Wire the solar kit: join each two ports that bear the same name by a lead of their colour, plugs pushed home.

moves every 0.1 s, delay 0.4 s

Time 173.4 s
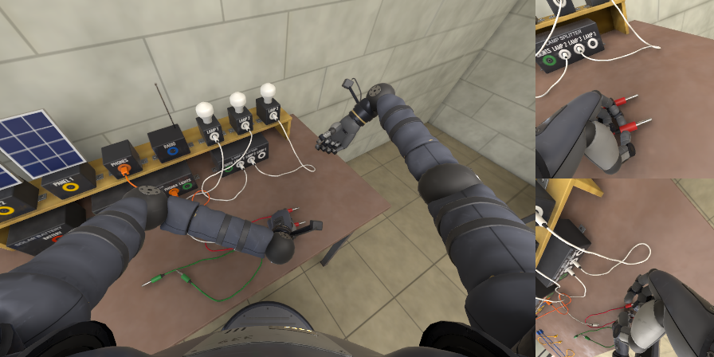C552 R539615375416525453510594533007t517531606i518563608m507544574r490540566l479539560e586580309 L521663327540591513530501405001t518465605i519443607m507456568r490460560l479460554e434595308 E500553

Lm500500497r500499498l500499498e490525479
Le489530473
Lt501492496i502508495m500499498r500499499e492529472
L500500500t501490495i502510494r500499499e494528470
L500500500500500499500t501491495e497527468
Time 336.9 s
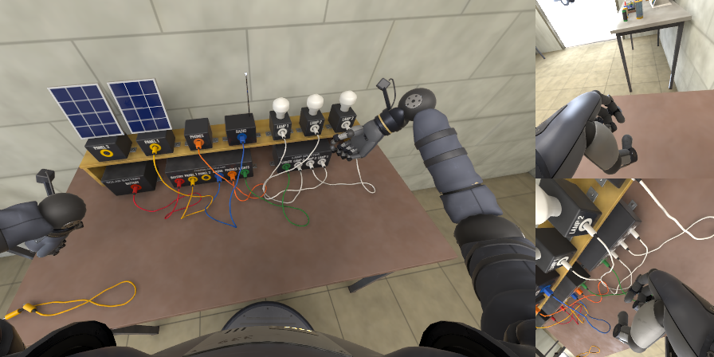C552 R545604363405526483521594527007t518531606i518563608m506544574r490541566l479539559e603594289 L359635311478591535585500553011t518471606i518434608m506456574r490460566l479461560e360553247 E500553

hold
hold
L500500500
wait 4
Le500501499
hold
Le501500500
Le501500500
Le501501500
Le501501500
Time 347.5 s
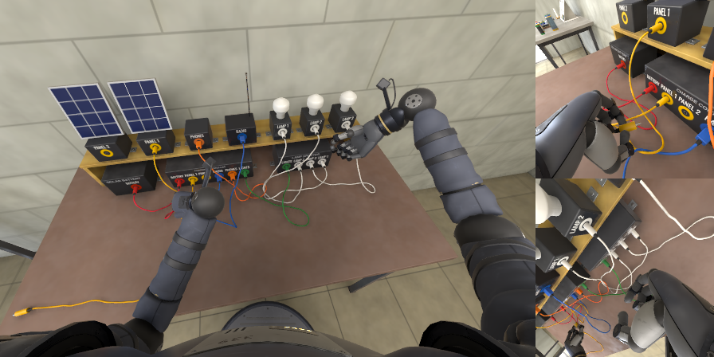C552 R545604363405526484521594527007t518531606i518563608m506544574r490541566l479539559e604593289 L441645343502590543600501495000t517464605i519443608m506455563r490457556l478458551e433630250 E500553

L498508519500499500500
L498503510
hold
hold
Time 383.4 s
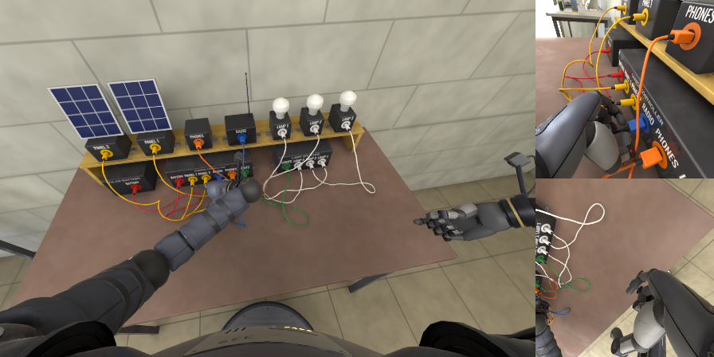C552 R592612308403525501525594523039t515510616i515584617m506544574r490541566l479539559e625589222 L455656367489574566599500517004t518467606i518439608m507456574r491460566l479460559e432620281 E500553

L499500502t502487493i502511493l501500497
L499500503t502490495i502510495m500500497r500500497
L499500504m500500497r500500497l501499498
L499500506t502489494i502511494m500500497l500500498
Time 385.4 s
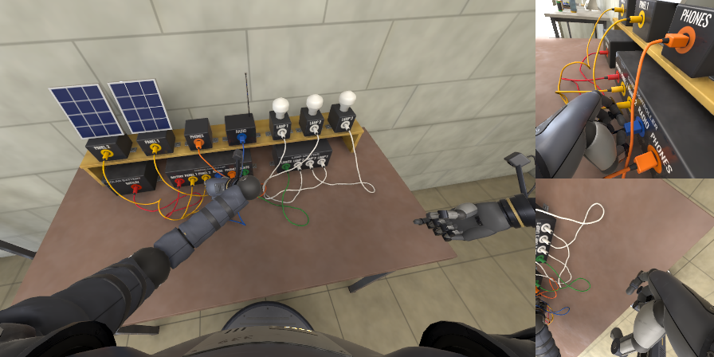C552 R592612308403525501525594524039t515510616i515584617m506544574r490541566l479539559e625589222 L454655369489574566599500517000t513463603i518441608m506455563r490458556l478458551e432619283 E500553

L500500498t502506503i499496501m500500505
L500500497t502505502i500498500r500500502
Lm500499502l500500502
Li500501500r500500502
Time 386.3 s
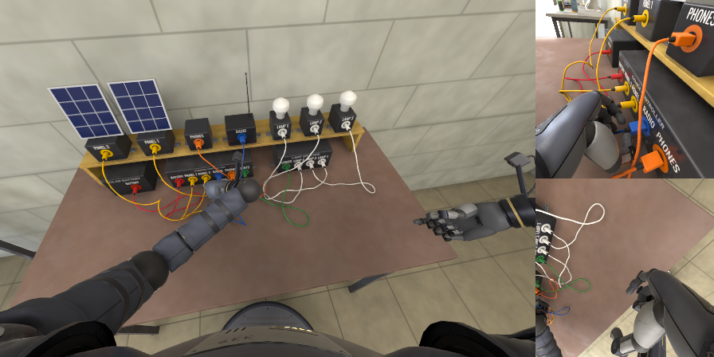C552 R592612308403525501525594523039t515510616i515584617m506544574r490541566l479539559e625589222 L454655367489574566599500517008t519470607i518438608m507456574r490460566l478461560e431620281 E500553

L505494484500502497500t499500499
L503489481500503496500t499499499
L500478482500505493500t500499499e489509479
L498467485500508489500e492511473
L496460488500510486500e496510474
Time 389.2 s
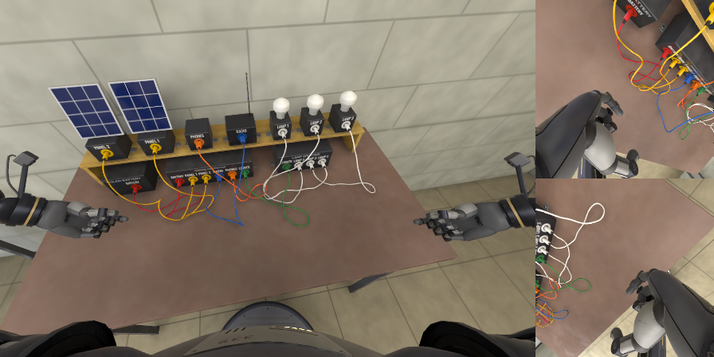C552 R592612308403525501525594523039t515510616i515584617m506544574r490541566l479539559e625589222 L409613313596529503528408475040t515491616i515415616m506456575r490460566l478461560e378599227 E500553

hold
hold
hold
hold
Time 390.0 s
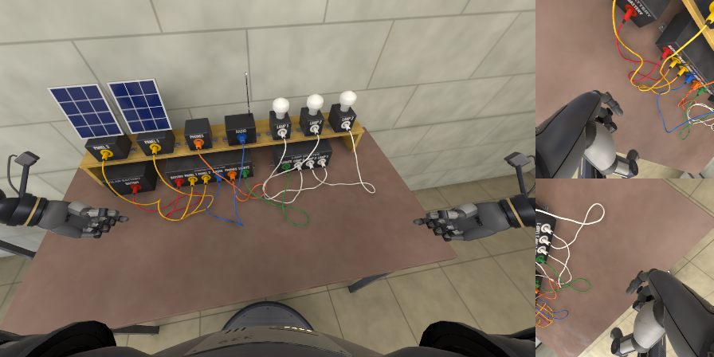C552 R592612308403525501525594523039t515510616i515584617m506544574r490541566l479539559e625589222 L408614313596529503529408475040t515491616i515415616m506456575r490460566l478461560e378599227 E500553

hold
hold
hold
hold
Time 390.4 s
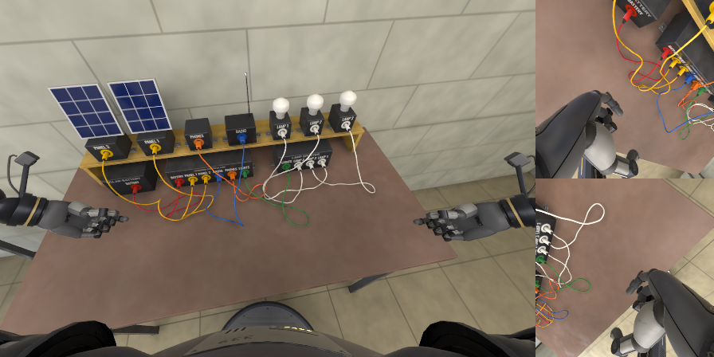C552 R592612308403525501525594523039t515510616i515584617m506544574r490541566l479539559e625589222 L408614313596529503529408475040t515491616i515415616m506456575r490460566l478461560e378599227 E500553

done
